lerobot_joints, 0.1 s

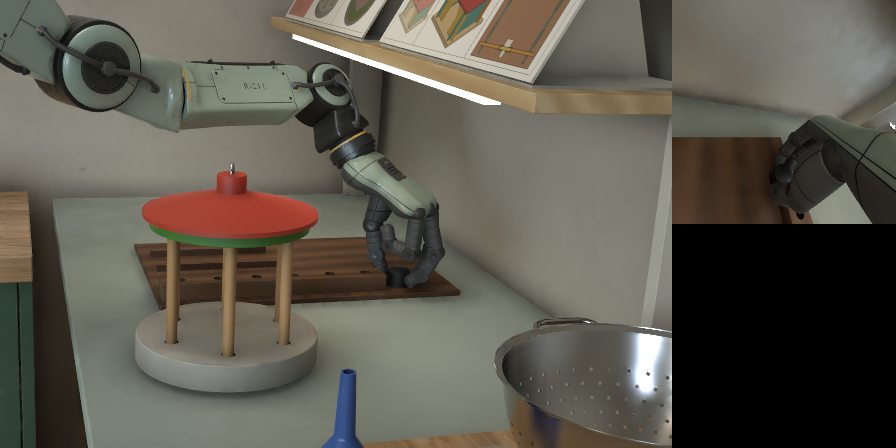R joints 0 52 36 -34 -73 69, 837 -107 29, 0 0 -100, 44 -90 0, 26, tips 19 32 149, 31 77 151, 8 78 150, -13 49 80. Torso joints 710. Base. Camera -92 -1070 436, 62 74 -25, 77 -63 5
{"j1.pos": 0.4, "j2.pos": 52.3, "j3.pos": 35.9, "j4.pos": -34.3, "j5.pos": -72.6, "j6.pos": 69.3, "grip.pos": 23, "thumb_x.pos": 19.0, "thumb_y.pos": 32.0, "thumb_z.pos": 149.1, "index_x.pos": 30.9, "index_y.pos": 76.7, "index_z.pos": 150.7, "middle_x.pos": 8.5, "middle_y.pos": 78.4, "middle_z.pos": 150.0, "ring_x.pos": -13.3, "ring_y.pos": 48.6, "ring_z.pos": 79.5, "t1.pos": 710.3, "forward.pos": 0.0, "left.pos": 0.0, "turn_left.pos": 0.0}

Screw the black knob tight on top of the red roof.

{"j1.pos": 0.4, "j2.pos": 52.3, "j3.pos": 35.8, "j4.pos": -34.3, "j5.pos": -72.5, "j6.pos": 69.3, "grip.pos": 10, "thumb_x.pos": 20.0, "thumb_y.pos": 37.0, "thumb_z.pos": 148.1, "index_x.pos": 30.9, "index_y.pos": 72.7, "index_z.pos": 149.7, "middle_x.pos": 8.5, "middle_y.pos": 77.4, "middle_z.pos": 149.0, "ring_x.pos": -13.3, "ring_y.pos": 48.7, "ring_z.pos": 78.9, "t1.pos": 710.3, "forward.pos": 0.0, "left.pos": 0.0, "turn_left.pos": 0.0}
